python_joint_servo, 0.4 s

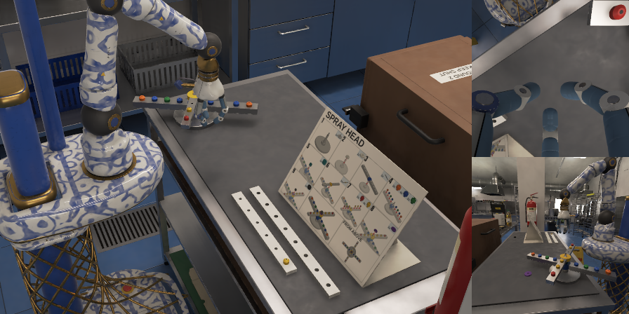R joints -28 5 -30 127 5 50 -34, 383 1 173, -1 3 -100, 88 47 0, 27, tips 0 -21 146, 19 10 146, -19 11 147. Torso joints 577. Base. Camera -191 -1420 1206, 34 72 -61, 91 -43 0
arm.servo_j([-0.484, 0.079, -0.521, 2.224, 0.089, 0.867, -0.585])
arm.gripper.move(0.027)
arm.move_thumb(0.000, -0.021, 0.146)
arm.move_index(0.019, 0.010, 0.146)
arm.move_middle(-0.019, 0.011, 0.147)
torso.move(0.577)
base.move(0.000, 0.000, 0.000)

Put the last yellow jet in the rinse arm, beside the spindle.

arm.servo_j([-0.276, 0.148, -0.621, 2.186, 0.131, 0.855, -0.919])
arm.move_middle(-0.018, 0.011, 0.147)
